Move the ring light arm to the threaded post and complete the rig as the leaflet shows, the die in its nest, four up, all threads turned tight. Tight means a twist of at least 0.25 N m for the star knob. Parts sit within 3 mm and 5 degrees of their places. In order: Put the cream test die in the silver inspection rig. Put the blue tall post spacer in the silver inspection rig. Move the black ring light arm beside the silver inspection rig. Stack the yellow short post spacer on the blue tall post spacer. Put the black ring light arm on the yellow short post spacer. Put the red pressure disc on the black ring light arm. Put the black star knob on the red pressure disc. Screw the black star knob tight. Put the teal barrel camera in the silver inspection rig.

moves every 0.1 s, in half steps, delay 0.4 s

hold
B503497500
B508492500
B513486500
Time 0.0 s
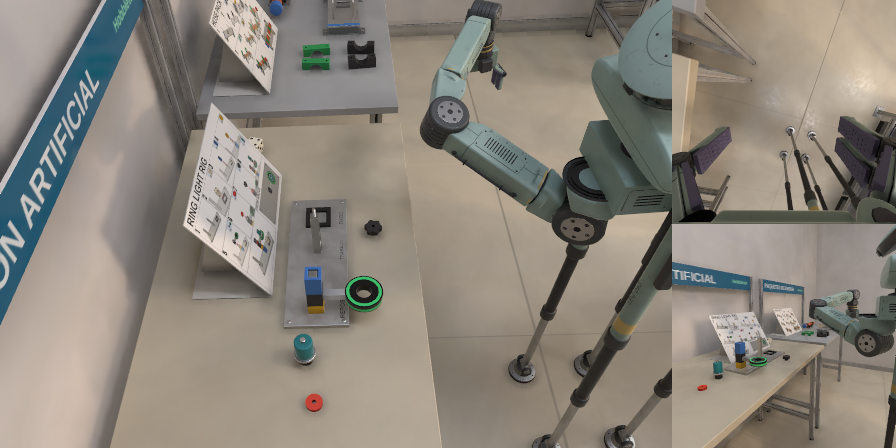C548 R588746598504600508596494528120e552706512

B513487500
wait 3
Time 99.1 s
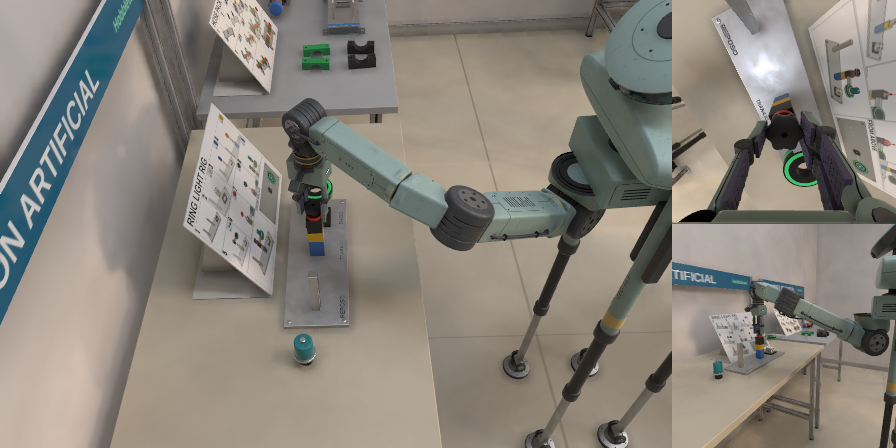C548 R476737480500600500416500554041e548697430

R498500501500612500500
R500500500500612500500
R500500500501612502500
R500500500501610502500
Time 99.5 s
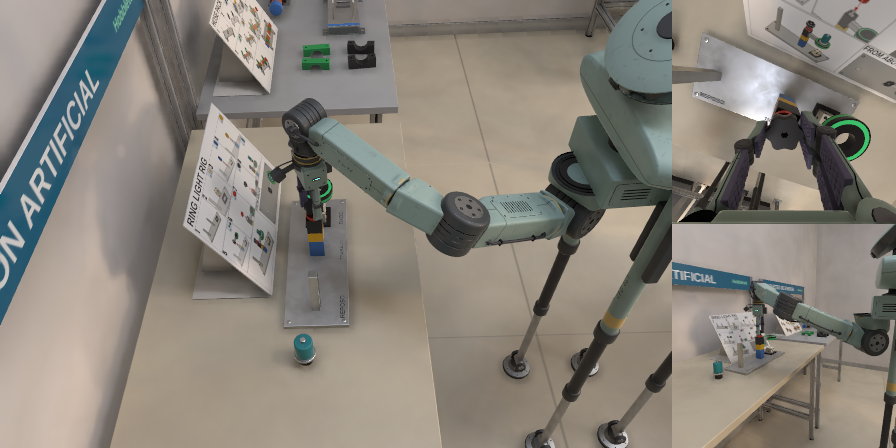C548 R475737480500600500480500598041e546700429

R500500500500612500500
R500500500500612500500
R500500500498614501500e500502500
R500500500498612501500e504492500
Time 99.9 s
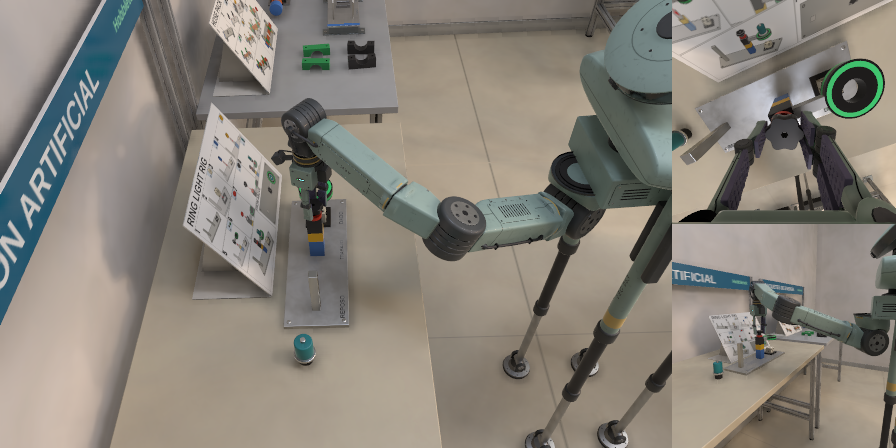C548 R475737480500600500557500582041e545704429

R500500500499612503500
R500500500499614503500
R500500500499612503500
R500500500501614502500e505494497
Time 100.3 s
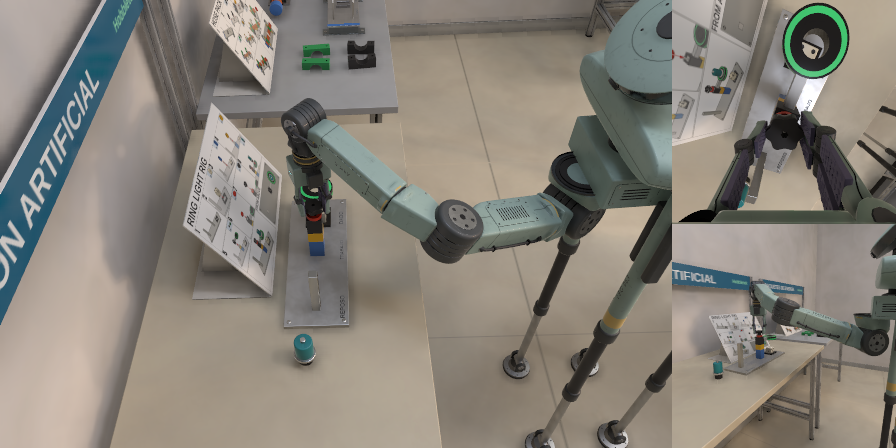C548 R475737480500600500598500518041e545704429

R499500498501612502500
R499500498501614502500
R499500498501612502500
R499500498501614502500
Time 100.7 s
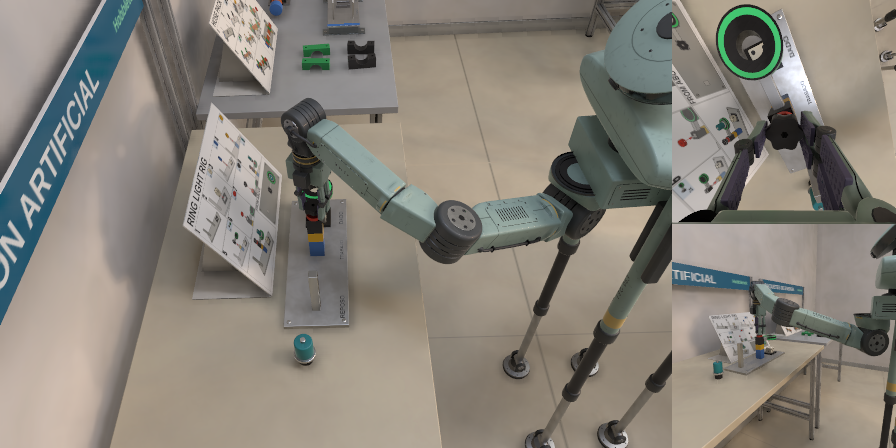C548 R475737480501600500576500435041e544705430

R499500498501612502500e502498496
R499500498501614502500e509486495
R499500498501592502500
R499500498501548502500
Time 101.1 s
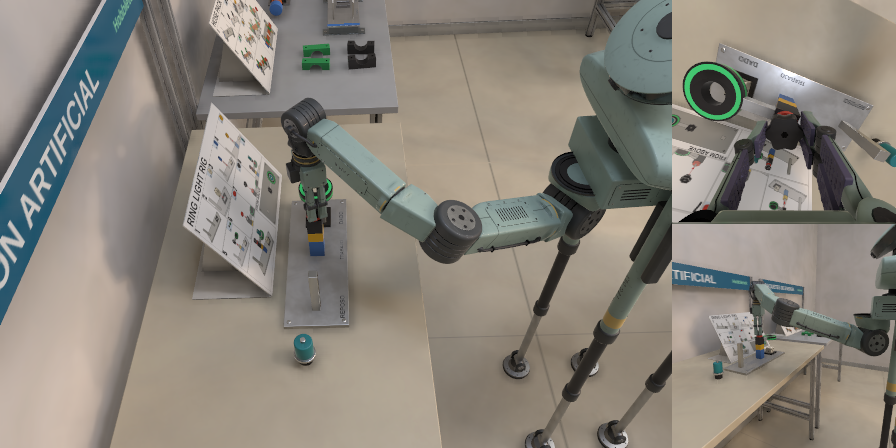C548 R476737480501600500517500401041e544706430

R497500499
hold
hold
R496500500501504502515
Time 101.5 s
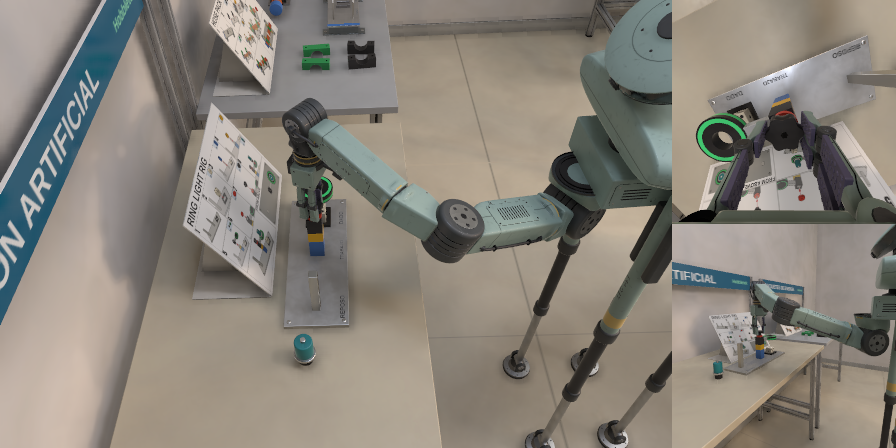C548 R476737480500600500460500408041e545705429

hold
hold
hold
R500500500500500500500
hold
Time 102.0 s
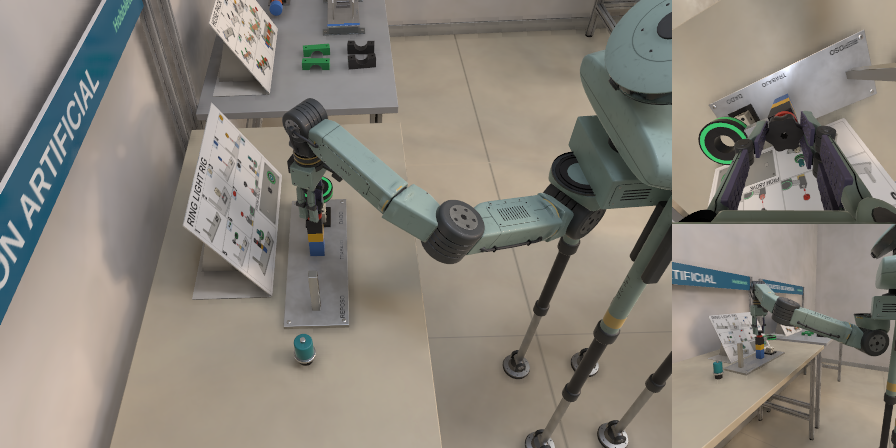C548 R476737480499600500458500409043e545705429

R502490499499488503508
R501472497498466508500
R500456488499442514500
R499450475500424519500
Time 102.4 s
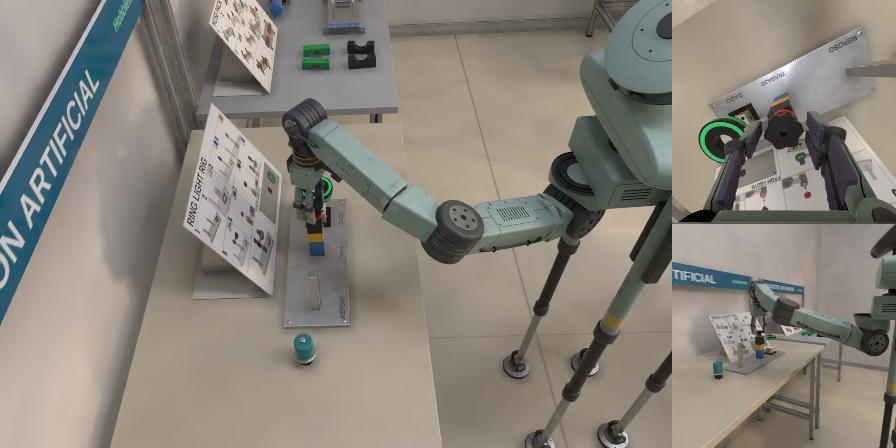C548 R475737480499600500457500410056e545705429

R501456462503416521500
R500464453507410524500
R501474443511410526500
R500484437514412527500
